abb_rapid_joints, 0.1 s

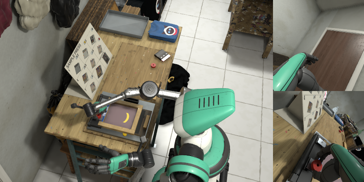R joints 111 -3 -114 42 90 -110 128, 608 -90 87, -5 0 -100, -3 -100 0, 27, tips 13 25 124, 24 67 126, 6 67 126, -10 43 56, -22 42 51. L joints 57 14 8 144 -11 -93 67, 450 325 457, 99 -12 -9, -15 -89 -44, 96, tips 15 12 123, 21 -106 124, 4 -106 125, -13 -107 122, -28 -104 102. Torso joints 221. Base. Camera 166 878 1640, 14 -61 -78, -96 -26 4
T_ROB_R: MoveAbsJ [110.9,-3.2,-114.0,41.6,90.1,-109.9,128.2], vmax, fine, tool0;
T_ROB_R: g_MoveTo 27.0;
T_ROB_R: Set_thumb [13.1,25.2,124.2];
T_ROB_R: Set_index [23.6,66.9,125.5];
T_ROB_R: Set_middle [5.7,67.4,125.5];
T_ROB_R: Set_ring [-9.8,43.0,55.7];
T_ROB_R: Set_little [-21.9,41.7,51.3];
T_ROB_L: MoveAbsJ [56.9,14.1,7.7,144.1,-11.1,-93.1,66.6], vmax, fine, tool0;
T_ROB_L: g_MoveTo 96.0;
T_ROB_L: Set_thumb [15.0,12.0,123.1];
T_ROB_L: Set_index [21.1,-105.6,124.2];
T_ROB_L: Set_middle [4.0,-106.2,125.3];
T_ROB_L: Set_ring [-12.6,-106.9,121.5];
T_ROB_L: Set_little [-28.1,-104.4,102.2];
Set_torso [220.8];
Set_base [0.0,0.0,0.0];

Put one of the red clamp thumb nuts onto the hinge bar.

T_ROB_R: MoveAbsJ [109.8,-1.8,-109.5,43.0,86.1,-111.4,128.4], vmax, fine, tool0;
T_ROB_R: g_MoveTo 28.2;
T_ROB_R: Set_thumb [13.1,24.4,124.1];
T_ROB_R: Set_index [23.6,67.5,125.5];
T_ROB_R: Set_middle [6.7,68.4,125.5];
T_ROB_R: Set_ring [-10.0,42.4,55.9];
T_ROB_R: Set_little [-21.3,41.3,51.5];
T_ROB_L: MoveAbsJ [56.8,14.0,7.8,144.3,-11.1,-93.1,66.6], vmax, fine, tool0;
Set_base [0.0,-0.1,0.0];
